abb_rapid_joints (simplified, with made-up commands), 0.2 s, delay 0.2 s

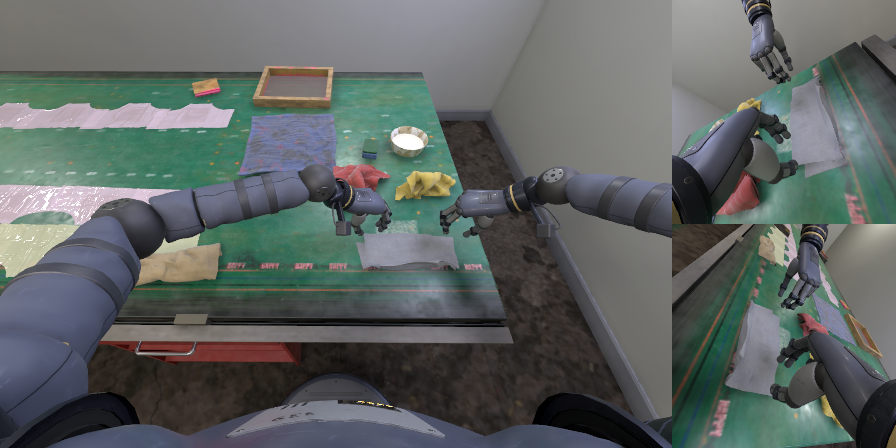R joints 82 64 -113 87 -41 42 98, 501 -303 931, 1 10 -100, 30 95 10, 34, tips 15 22 124, 24 71 126, 6 72 125, -10 40 66, -21 39 60. L joints 62 19 -85 86 71 -42 -8, 507 -86 931, 1 -10 -99, -30 95 -10, 35, tips 15 -22 124, 23 -72 126, 6 -72 125, -10 -40 66, -21 -39 59. Torso joints 800. Base. Head 0 55. Camera 122 0 1500, 57 0 -82, 0 -100 0
T_ROB_R: MoveAbsJ [82.2,64.2,-112.7,86.5,-41.1,42.0,97.6], v10, fine, tool0;
T_ROB_R: g_MoveTo 34.5;
T_ROB_R: Set_thumb [14.9,21.9,124.2];
T_ROB_R: Set_index [24.0,71.2,125.6];
T_ROB_R: Set_middle [6.3,71.6,125.2];
T_ROB_R: Set_ring [-9.7,40.3,65.7];
T_ROB_R: Set_little [-21.3,38.9,59.9];
T_ROB_L: MoveAbsJ [62.5,19.1,-85.0,86.4,70.8,-41.9,-7.8], v10, fine, tool0;
T_ROB_L: g_MoveTo 34.8;
T_ROB_L: Set_thumb [15.2,-21.9,124.4];
T_ROB_L: Set_index [23.3,-71.7,125.6];
T_ROB_L: Set_middle [6.1,-71.6,125.5];
T_ROB_L: Set_ring [-9.8,-40.1,65.9];
T_ROB_L: Set_little [-21.5,-38.8,59.5];
Set_torso [799.7];
Set_base [0.0,0.0,0.0];
Set_head [0.0,55.0];

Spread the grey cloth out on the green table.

T_ROB_R: MoveAbsJ [79.7,55.1,-111.4,76.3,-41.5,50.5,88.8], v300, fine, tool0;
T_ROB_R: Set_thumb [14.6,21.8,124.2];
T_ROB_R: Set_index [23.9,72.0,125.4];
T_ROB_R: Set_middle [6.1,72.2,125.2];
T_ROB_R: Set_ring [-9.7,40.4,65.4];
T_ROB_R: Set_little [-21.1,38.9,59.9];
T_ROB_L: MoveAbsJ [63.0,11.0,-83.9,69.9,87.7,-47.3,-36.0], v400, fine, tool0;
T_ROB_L: g_MoveTo 35.2;
T_ROB_L: Set_thumb [15.2,-21.3,124.5];
T_ROB_L: Set_index [23.7,-72.1,125.7];
T_ROB_L: Set_middle [6.1,-71.6,125.1];
T_ROB_L: Set_ring [-9.8,-40.1,66.0];
T_ROB_L: Set_little [-21.3,-38.8,59.5];
